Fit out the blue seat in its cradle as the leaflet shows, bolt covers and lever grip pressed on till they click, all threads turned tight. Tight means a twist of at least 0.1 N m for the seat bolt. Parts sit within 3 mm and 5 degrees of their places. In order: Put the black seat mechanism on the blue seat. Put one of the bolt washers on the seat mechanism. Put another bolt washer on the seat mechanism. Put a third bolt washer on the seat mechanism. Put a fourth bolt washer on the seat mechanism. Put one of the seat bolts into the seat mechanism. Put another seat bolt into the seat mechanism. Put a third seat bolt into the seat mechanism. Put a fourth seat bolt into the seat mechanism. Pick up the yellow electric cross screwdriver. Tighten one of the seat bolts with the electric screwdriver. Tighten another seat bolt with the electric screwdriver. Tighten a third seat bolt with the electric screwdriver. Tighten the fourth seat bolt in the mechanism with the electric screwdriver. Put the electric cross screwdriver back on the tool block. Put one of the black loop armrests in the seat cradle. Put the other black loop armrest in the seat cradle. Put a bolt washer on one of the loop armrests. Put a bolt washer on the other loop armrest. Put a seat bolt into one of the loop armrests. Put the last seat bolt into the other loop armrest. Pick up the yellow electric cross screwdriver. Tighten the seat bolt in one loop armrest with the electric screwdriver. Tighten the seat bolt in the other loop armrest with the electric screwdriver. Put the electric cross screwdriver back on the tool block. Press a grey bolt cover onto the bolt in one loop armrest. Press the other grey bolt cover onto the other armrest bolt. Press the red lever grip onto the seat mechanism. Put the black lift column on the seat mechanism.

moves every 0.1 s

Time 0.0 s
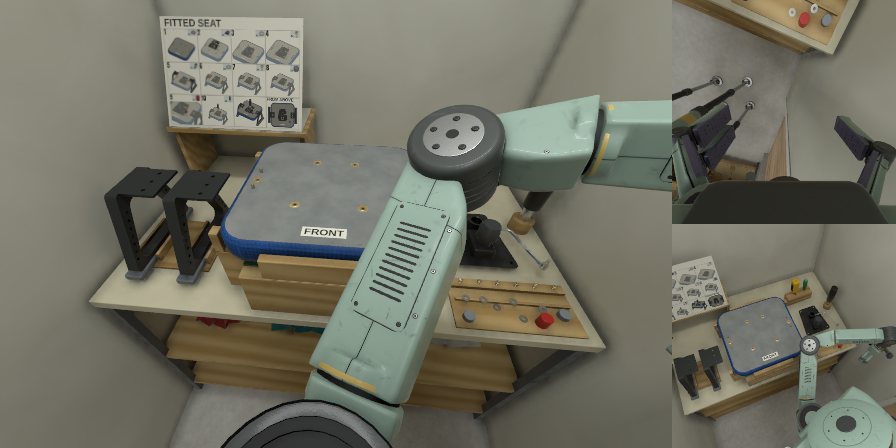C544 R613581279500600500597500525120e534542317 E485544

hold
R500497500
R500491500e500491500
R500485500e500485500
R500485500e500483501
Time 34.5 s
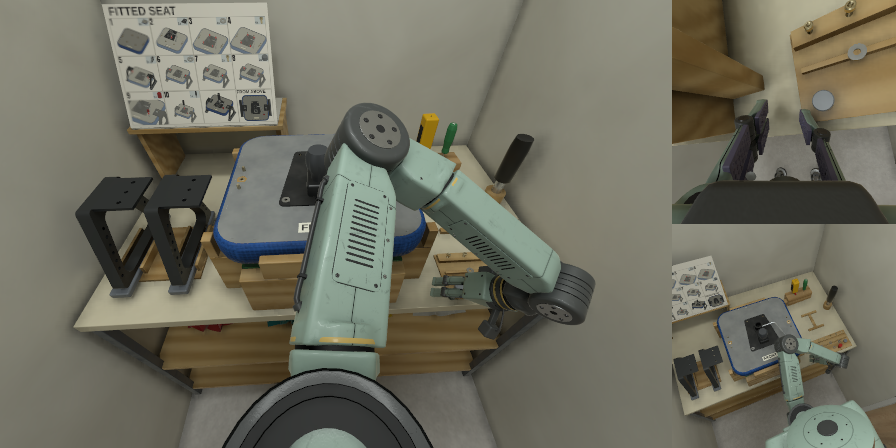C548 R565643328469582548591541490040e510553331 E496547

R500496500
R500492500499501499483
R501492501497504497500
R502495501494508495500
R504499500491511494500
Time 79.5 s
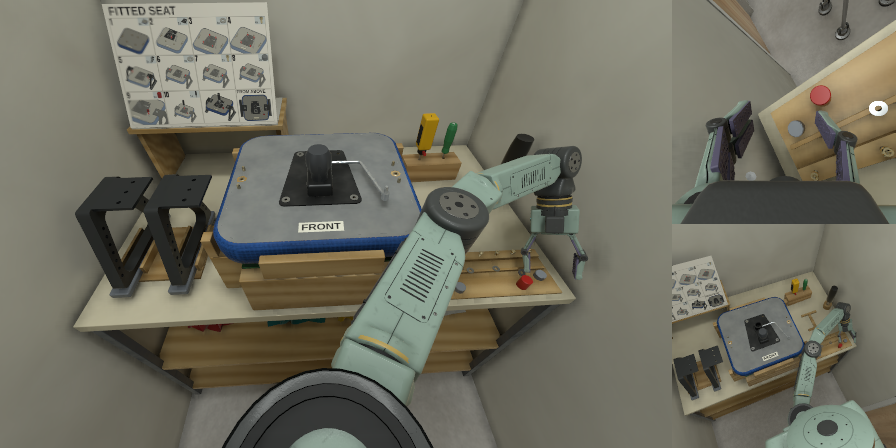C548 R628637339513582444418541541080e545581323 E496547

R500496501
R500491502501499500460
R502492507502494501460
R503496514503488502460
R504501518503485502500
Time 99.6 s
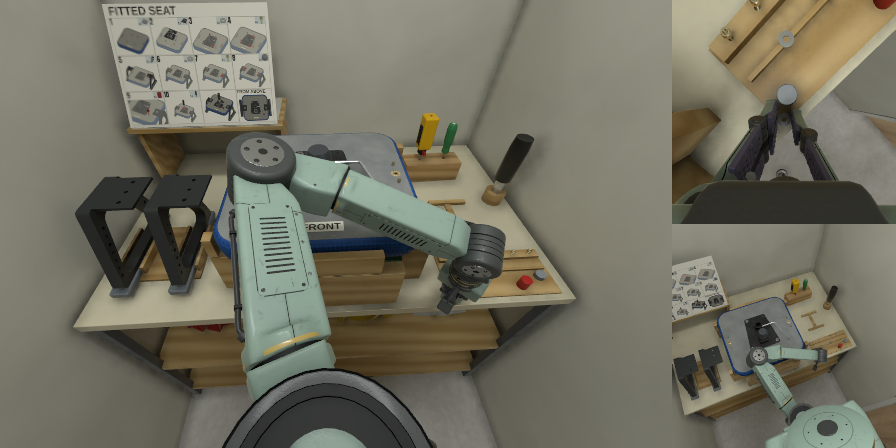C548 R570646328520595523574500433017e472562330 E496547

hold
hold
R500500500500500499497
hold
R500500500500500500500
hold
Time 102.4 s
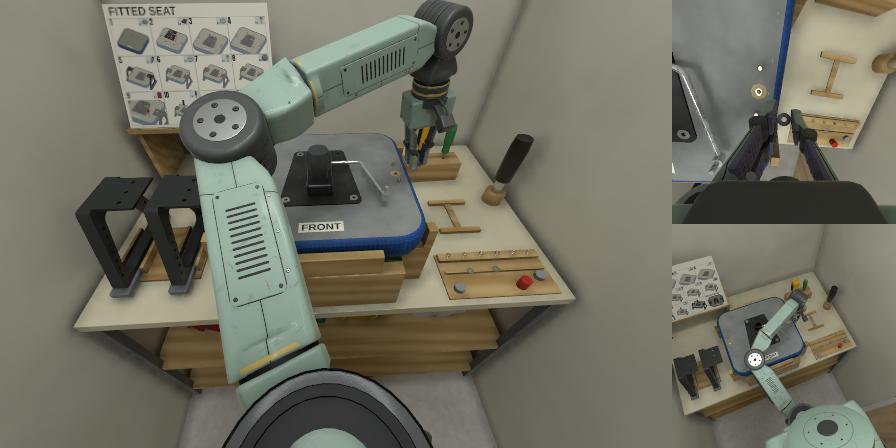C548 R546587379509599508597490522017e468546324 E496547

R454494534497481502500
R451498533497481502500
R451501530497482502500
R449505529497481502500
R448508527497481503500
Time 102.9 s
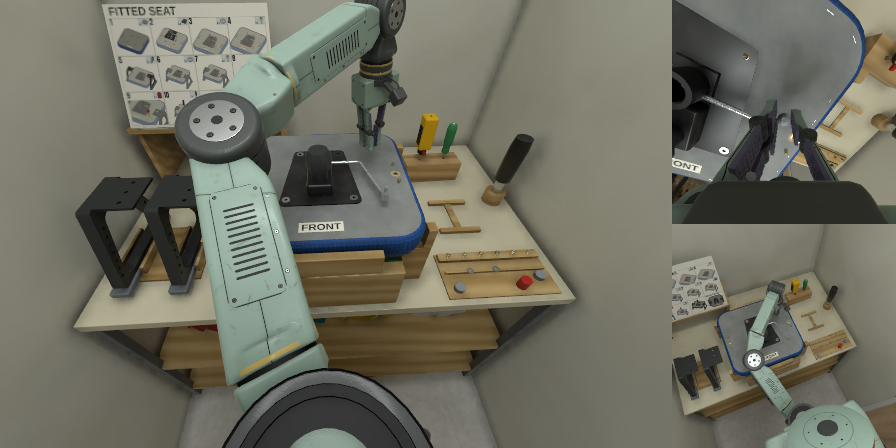C548 R522585396505600504585494553017e467547324 E496547

R452510523497483503500
R457510519498485502500e501501501
R469508513499489502500
R479505509500492502500
R492503504
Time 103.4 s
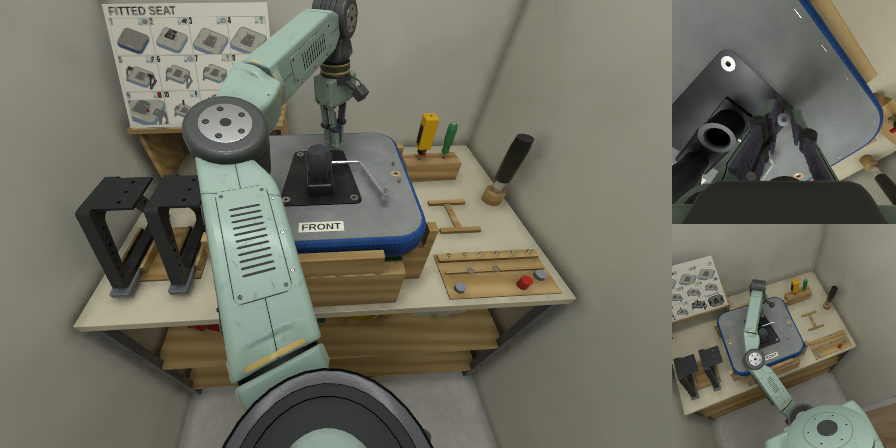C548 R500589407501600500567500574017e467548324 E496547

hold
R500500500500500500500
hold
hold
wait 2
R501500500
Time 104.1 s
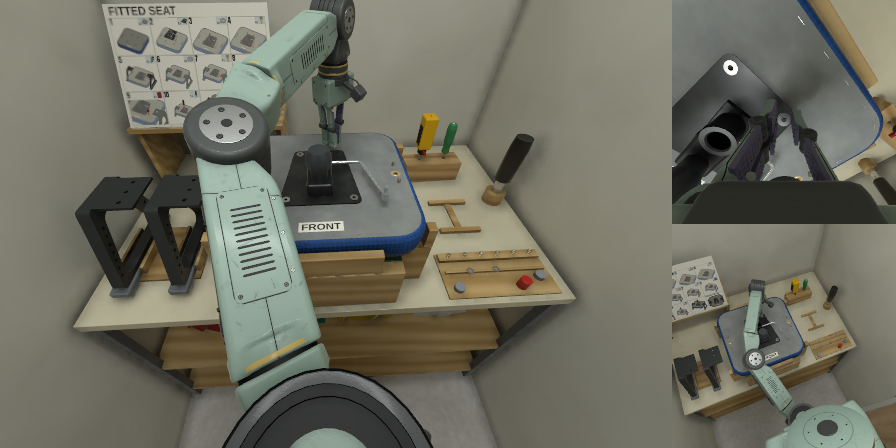C548 R499590407500600500566500575017e467548325 E496547

hold
hold
hold
R501503499
R502506498
R503511497
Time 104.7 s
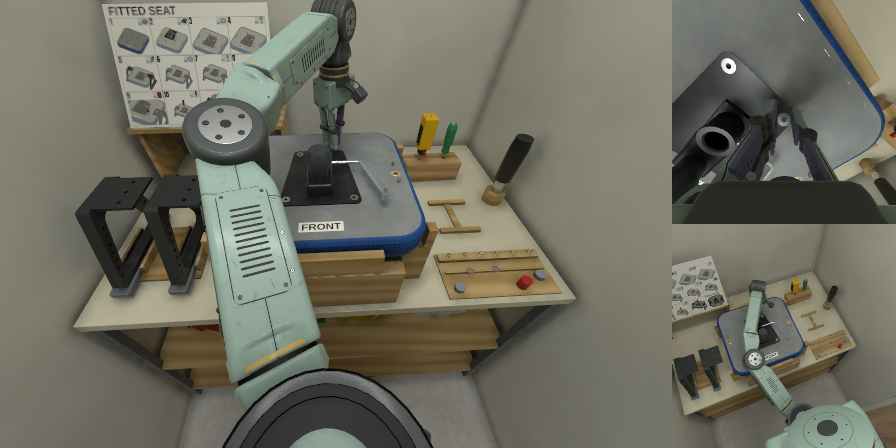C548 R499591407500600500567500575017e467548324 E496547

R504513497
R503512498
R501508499
R500504499
R500502500500501500507
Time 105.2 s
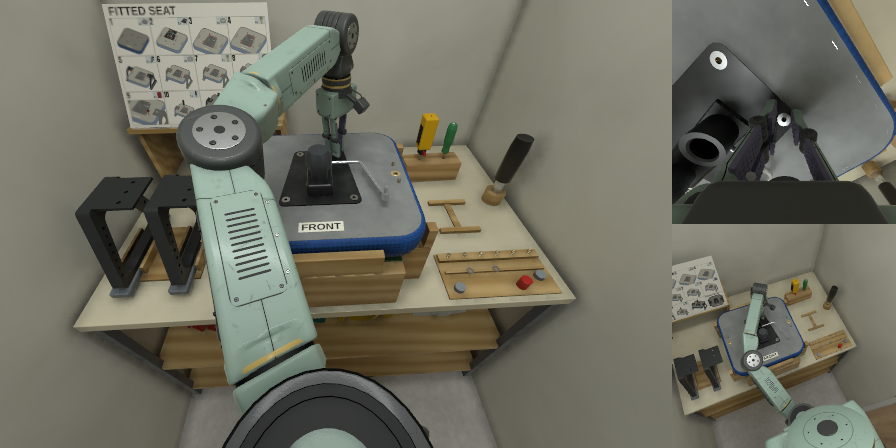C548 R501596406500600500566500575017e465550324 E496547

hold
hold
hold
hold
hold
R500495500500499500496
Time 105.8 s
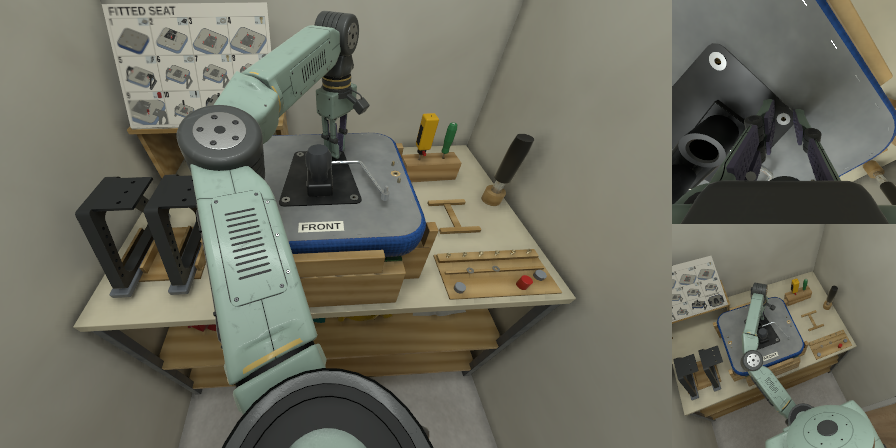C548 R501596406500600500567500574024e465550324 E496547

R502488499500500500500
R512480497500504500500
R524476494500508500500
R537478487500510500500
R544483479500512500500
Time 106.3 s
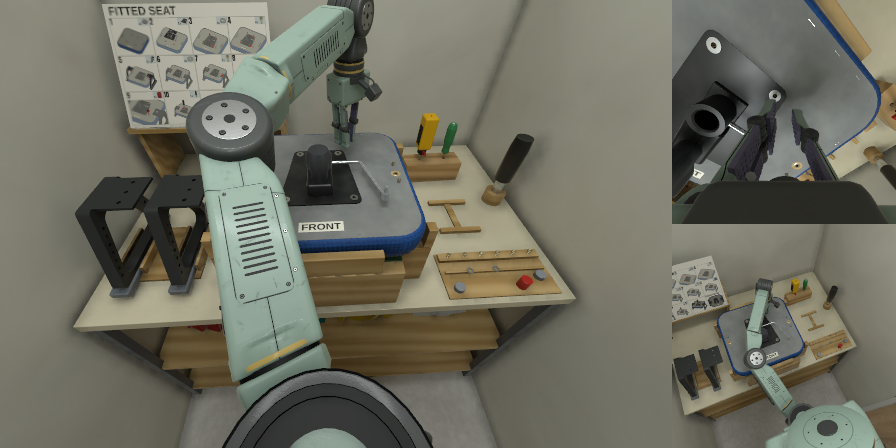C548 R509587403500600500573500568020e469546324 E496547

R548489474500513500500
R548494473500513500500
R548499472499512500500
R547501470499512499500
R545505470500512499500
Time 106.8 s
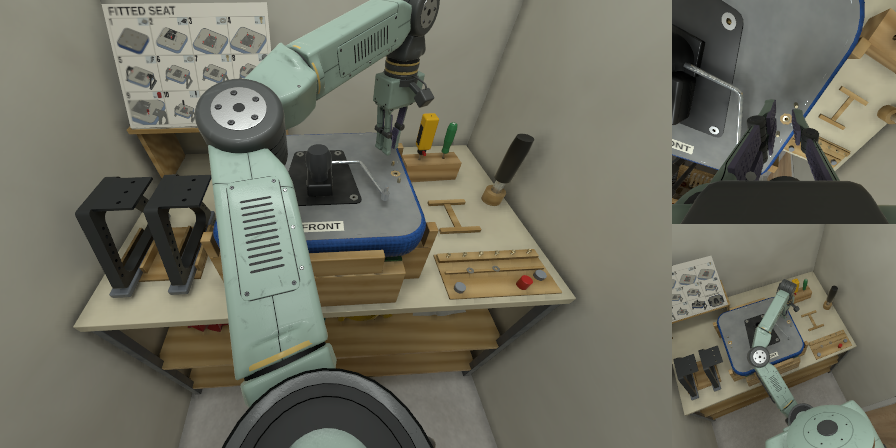C548 R531584390500600500585500552020e473543325 E496547

R546509469500513499500
R546514469499513500500
R544518470499512500500
R541523471500512500500
R538528471500513500500
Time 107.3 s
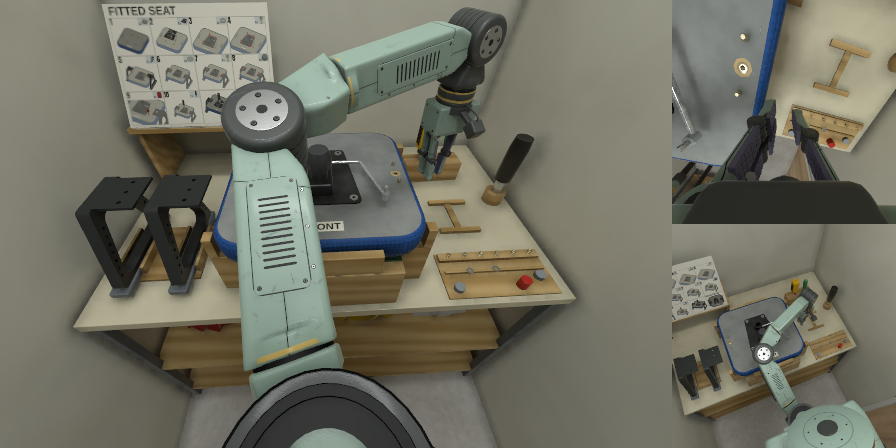C548 R556592373500600500595500530020e480545327 E496547

R535533473499513499500
R532537475499512499500
R527543477500512499500e512516508
R522547480500512500500
R517549483500513500500
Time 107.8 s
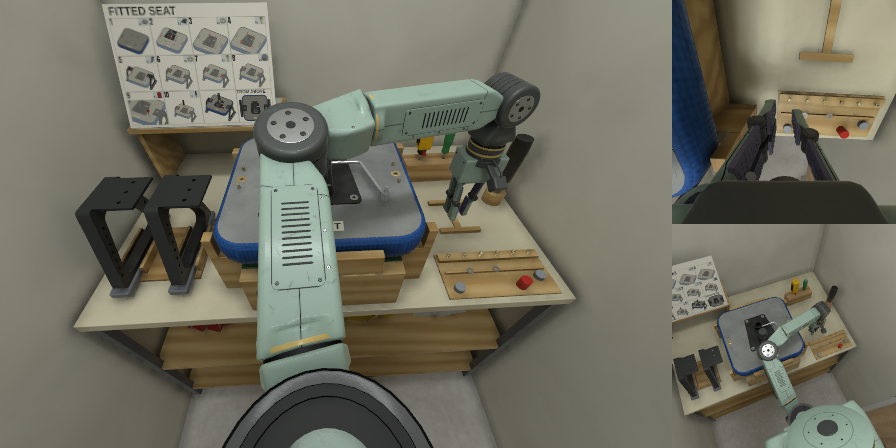C548 R571612361500600500600500508020e486553331 E496547

R512551486500512499500
R507548490500511499500
R503544493500510500500
R501531496500508500500
R500521497
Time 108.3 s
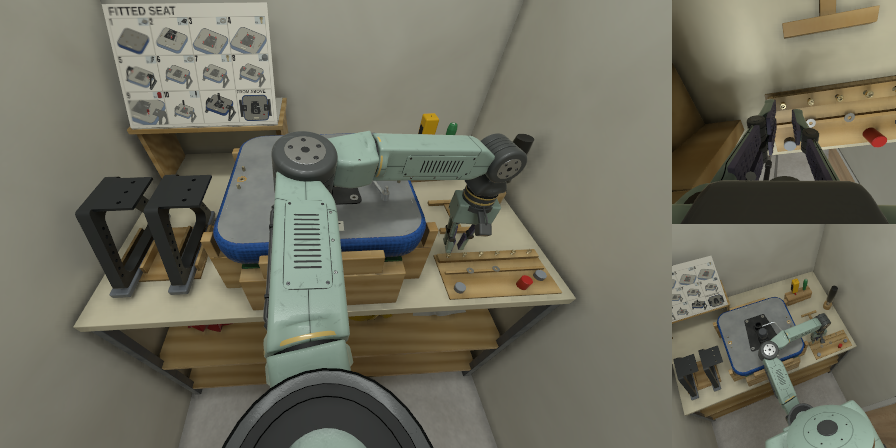C548 R575635356500600500599500489020e488564334 E496547

R499509499500502499500
hold
R500499501500500500500
hold
R500500500
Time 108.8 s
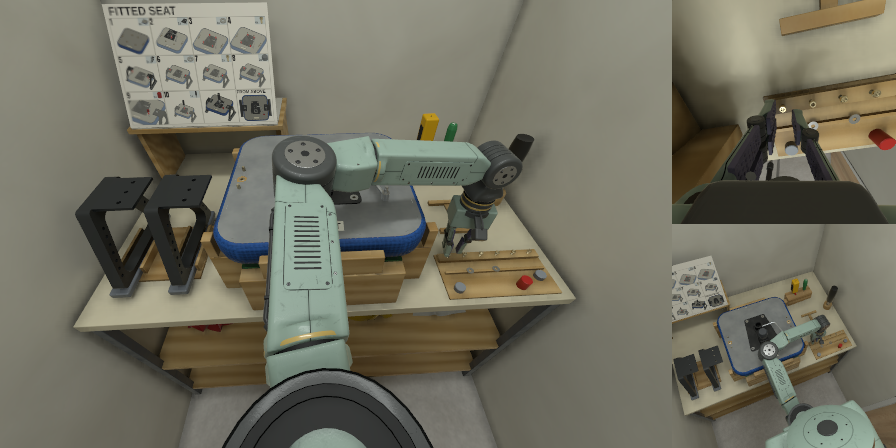C548 R575637356500600500599500488020e488566334 E496547

hold
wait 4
R499506500
R499511501
R499514501
R500512501
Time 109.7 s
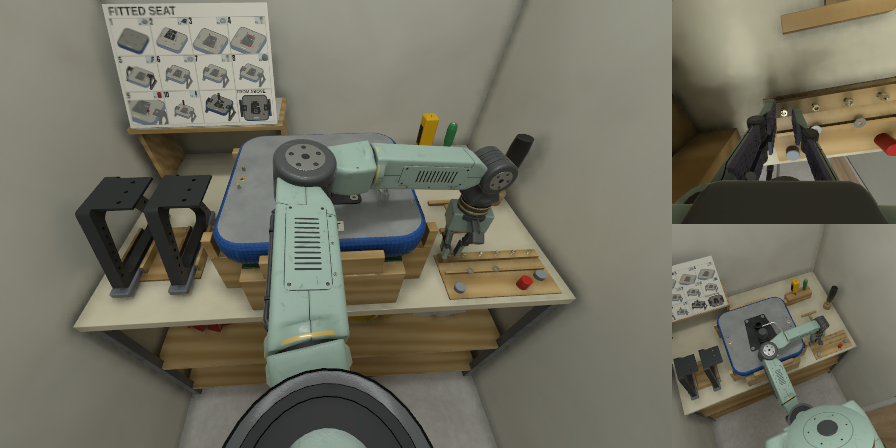C548 R574641356500600500599500488020e487568334 E496547

R500508500
hold
hold
R500500500500500500488
hold
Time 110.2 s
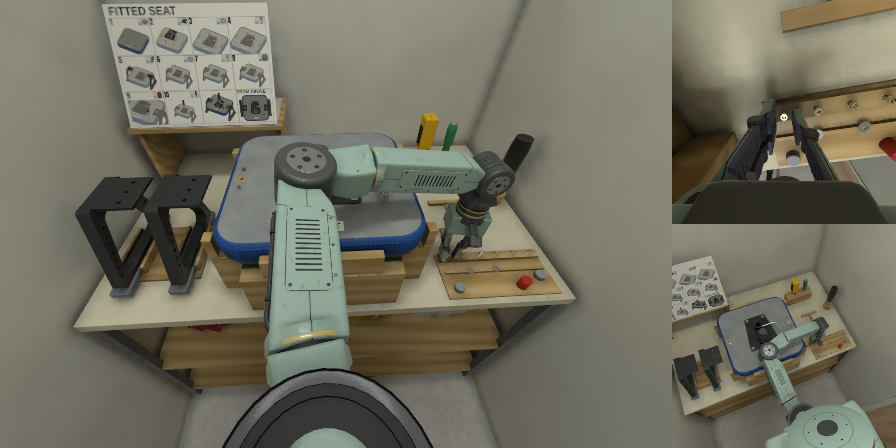C548 R574643356500600500599500488018e488569335 E496547

hold
hold
hold
R500500500500500500497
hold
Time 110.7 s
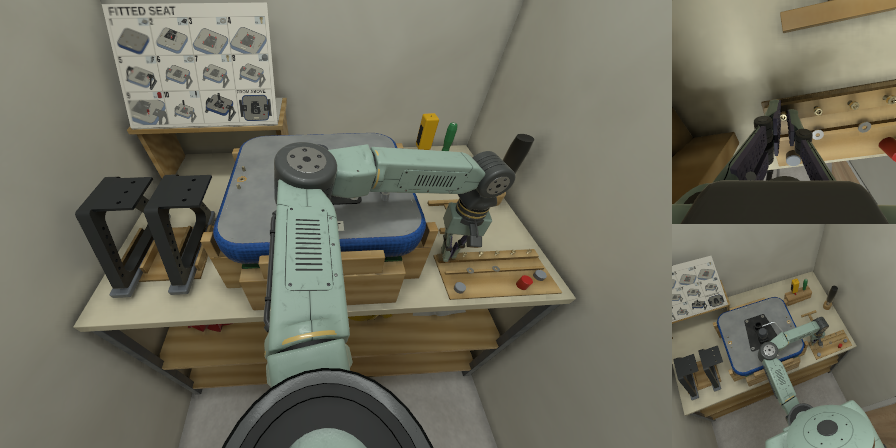C548 R574643356500600500599500488008e488569334 E496547

hold
hold
hold
R500494500
R500486499
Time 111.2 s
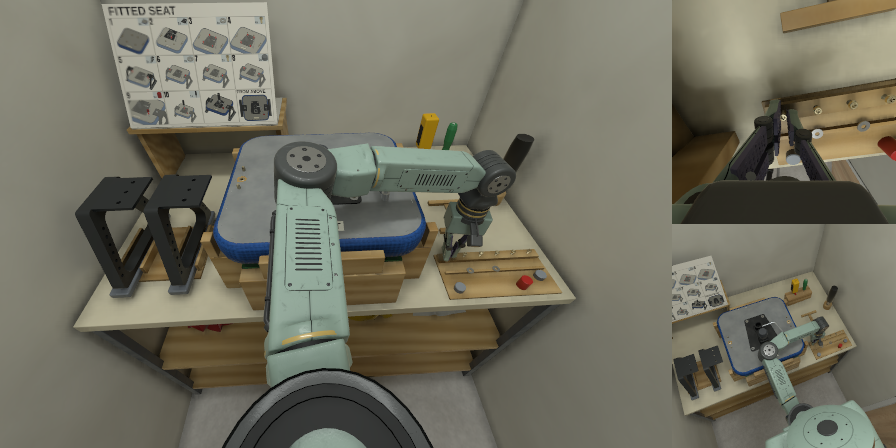C548 R574641356500600500599500488008e488568334 E496547

R498476498500499500500
R495468495500498500500
R491457493500497500500
R488450491500496500500
R484447490500495500500
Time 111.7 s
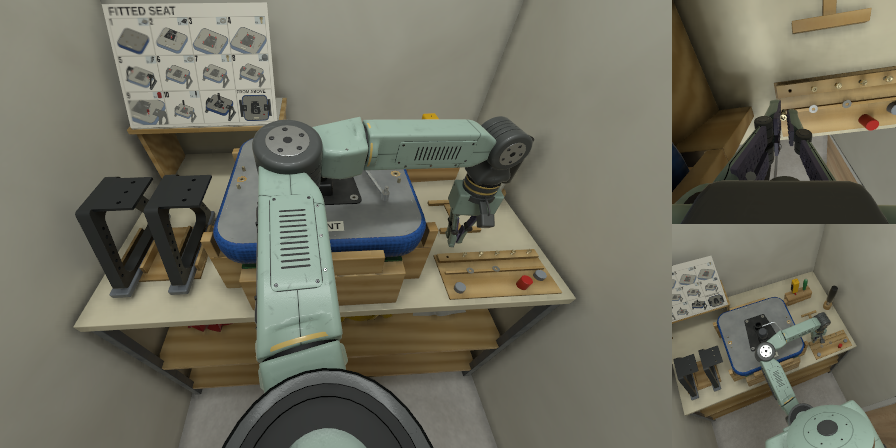C548 R570621353500600500600500493008e483559332 E496547

R482448490500495500500
R479450490499495501500
R476451491499495501500
R472453491499495501500
R469455492500495500500
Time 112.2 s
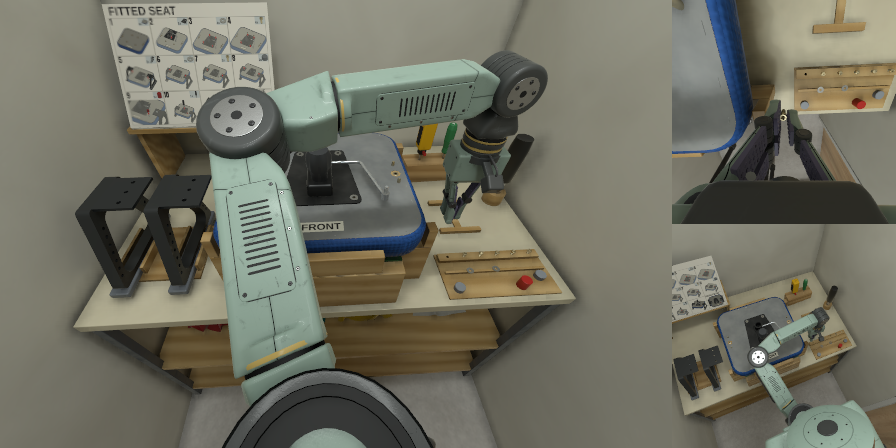C548 R560598348500600500600500501008e473545325 E496547

R465459492500495500500
R460462493499495500500
R455467494499495501500
R452473496499495501500
R448478497500495501500e463494473
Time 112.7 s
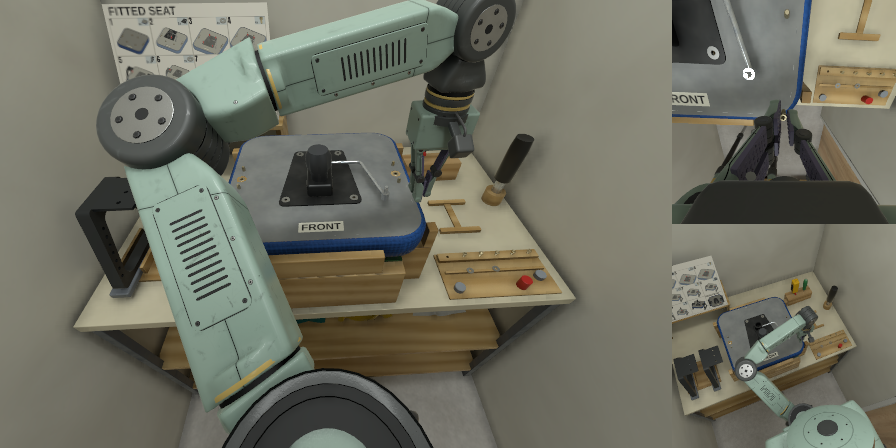C548 R536579345500600500599500511008e456539315 E496547

R447484499500495500500e463498472
R445491501499495500500e464503472
R445496504499495500500
R445501506499495501500
R445505507500495501500
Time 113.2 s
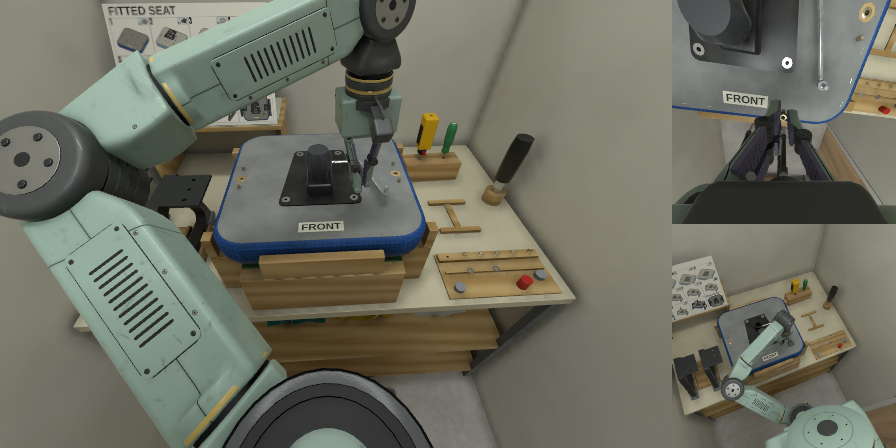C548 R511575346501600500598499518008e438541300 E496547

R445510509500496501500
R447513512500496500500
R448516515500495500500e480512479
R451517518500495501500e485499476
R456517520500495501500e491497483
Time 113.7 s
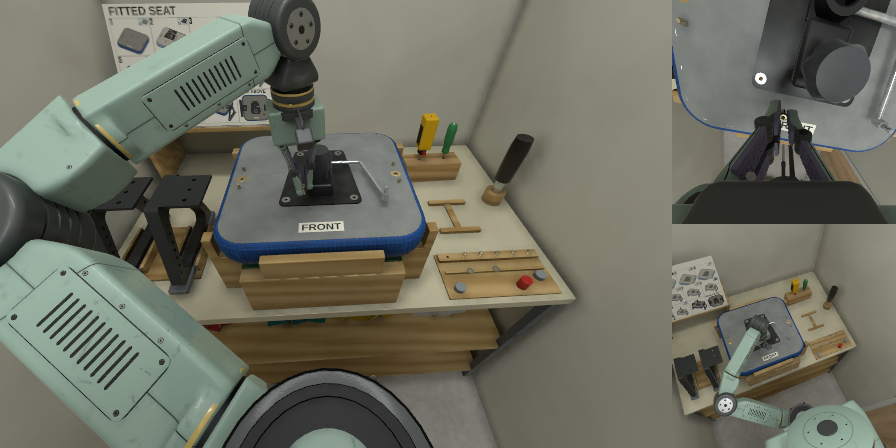C548 R484582352501600500596499526008e426547289 E496547

R464515521500496501500e494503492
R475512518
R486507513501498501500
R494503506
hold
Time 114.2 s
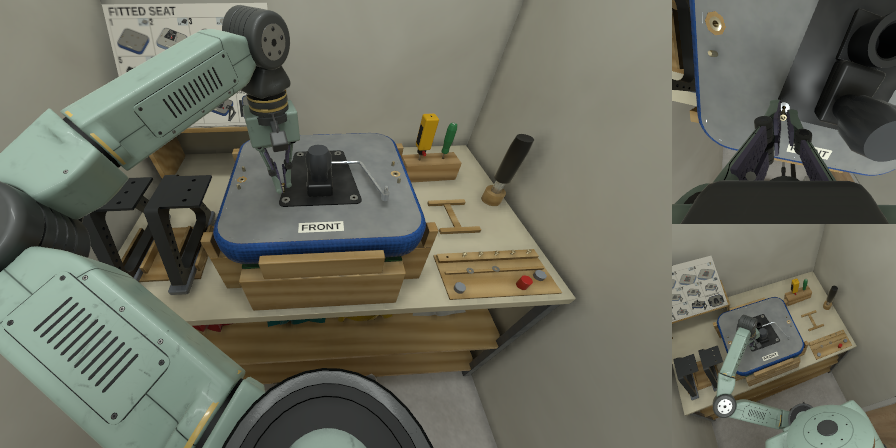C548 R472587360500600500595500531008e424549287 E496547

R500500500500500500500
hold
R501500500
R501504499499500501500
R502508498499500502500
R502510498
R502510499500500501500
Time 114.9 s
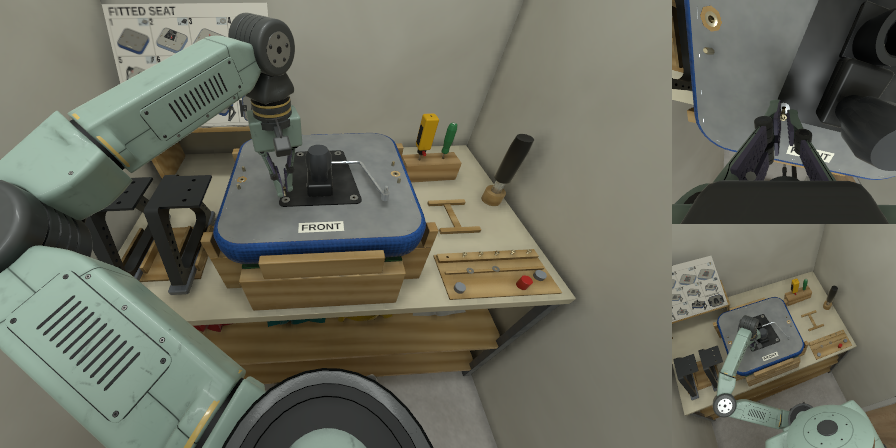C548 R473590359498600499595502531008e424549288 E496547

R501509499
R501508500
R500507500
R500507500
R500506499
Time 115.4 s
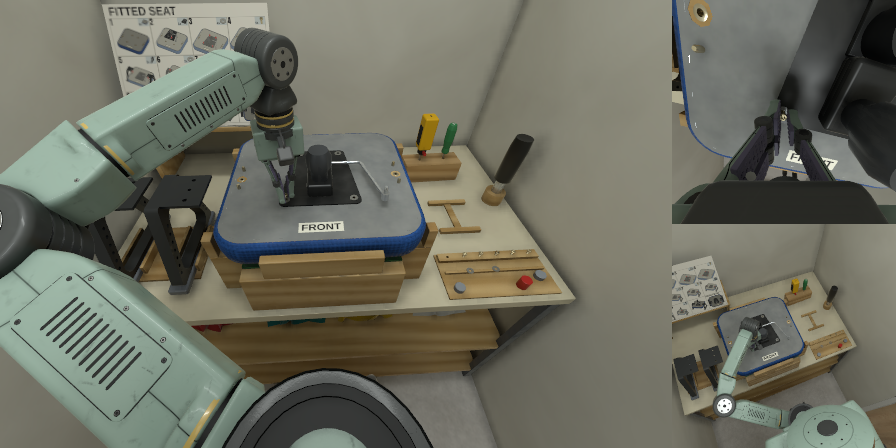C548 R473594359497600499595503531008e424551288 E496547

R500506500
hold
hold
hold
R501500500500500500512
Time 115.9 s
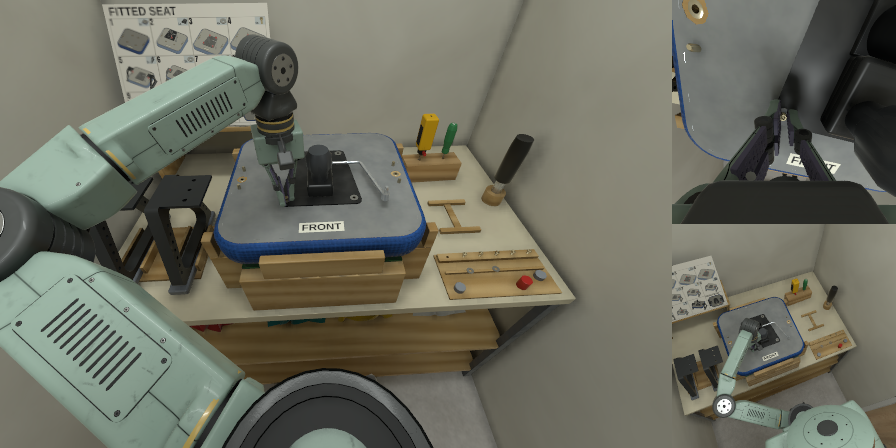C548 R473596359498600499595503531007e423552288 E496547

hold
hold
R500500500
hold
hold
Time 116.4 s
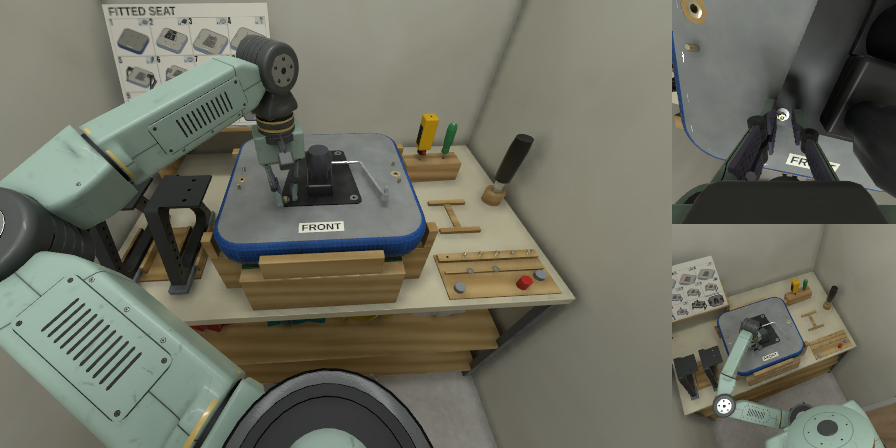C548 R474596359498600499595503531020e423552288 E496547

R500496500
R500490500
R503482495500502500500
R510476487500504500500
R521471480500506500500
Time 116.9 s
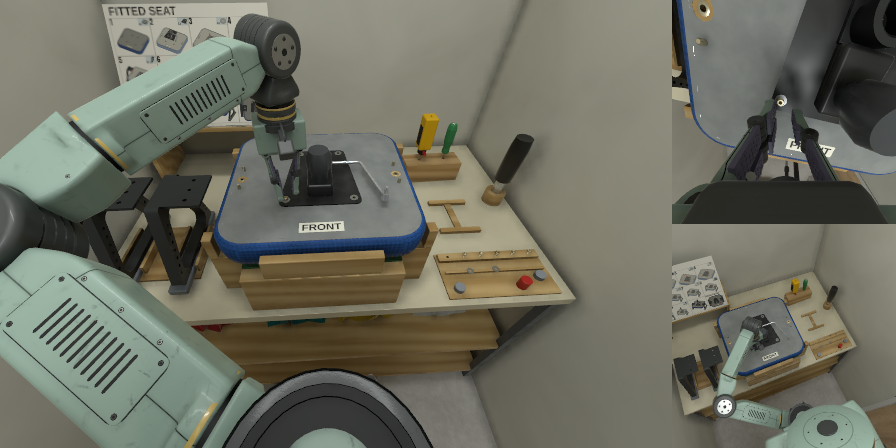C548 R476588356498600499596503528020e424549287 E496547

R534469478500507500500
R544472481499508500500
R550475484499509500500
R554480487499509499500e524481520
R556485489500509499500
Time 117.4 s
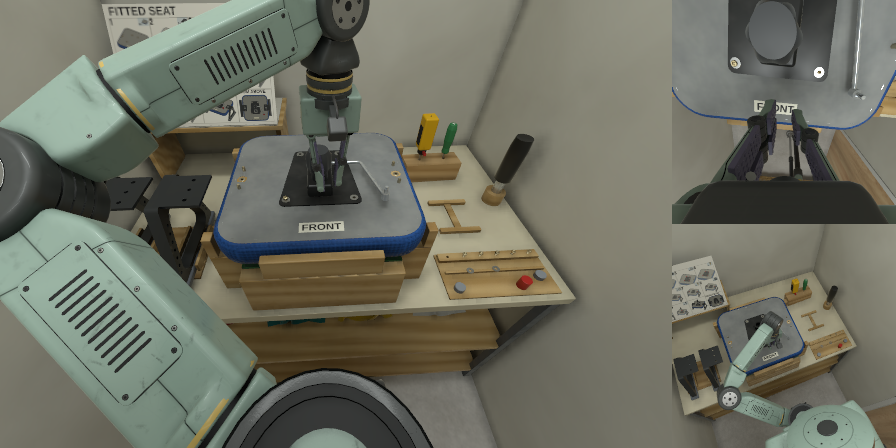C548 R497576347497600499599503515020e432540293 E496547

R558490491500509499500
R558495494500508499500
R557501496499508499500
R557507498500509499500
R556513499500509499500e536510535
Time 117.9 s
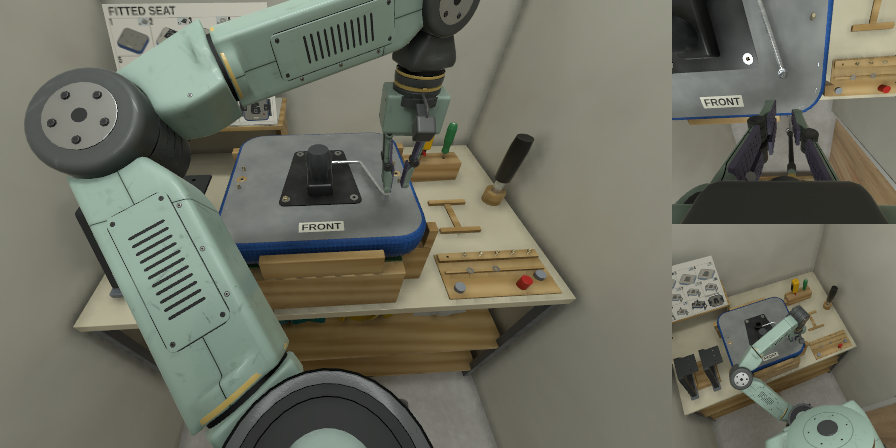C548 R529574344498600499600502498020e449535307 E496547

R556518501500508499500e538516536
R554524503500508499500
R550528505500508499500
R548533506500509499500
R545538507500509499500
